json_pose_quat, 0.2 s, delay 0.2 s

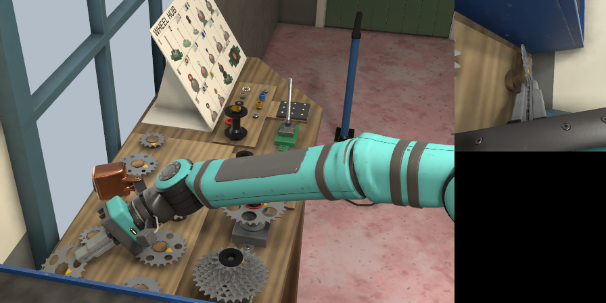R 811 13 55, 68 55 -49, 38 31 87, 1. Base. Camera 262 747 896, 28 -77 -57, -94 -34 0
{"arm": {"position": [0.811, 0.013, 0.055], "rotation": [0.218, 0.369, 0.780, 0.457], "gripper": 0.001}, "base": [0.000, 0.000, 0.000]}

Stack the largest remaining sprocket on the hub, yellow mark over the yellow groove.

{"arm": {"position": [0.787, -0.010, 0.090], "rotation": [0.218, 0.364, 0.773, 0.471], "gripper": 0.000}}
